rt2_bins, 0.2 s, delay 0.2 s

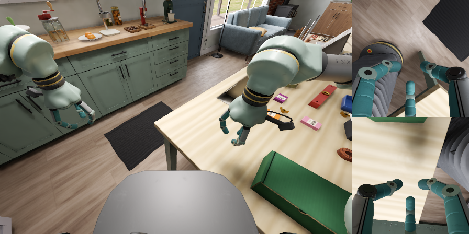R 351 -190 948, 0 0 -100, -34 94 0, 33, tips 0 -25 146, 21 12 146, -21 12 147. L 412 338 950, 0 0 -100, 91 42 0, 40, tips 0 29 147, 24 -14 146, -24 -14 147. Base. Head 0 47. Camera 105 2 1298, 68 0 -73, 0 -100 0

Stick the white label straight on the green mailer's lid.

0 139 92 125 109 126 120 196 128 128 128 128 128 128 128 128 128 128 127 128 128 128 128 182 128 128 128 128 128 128 128 128 128 128 128 128 128 128
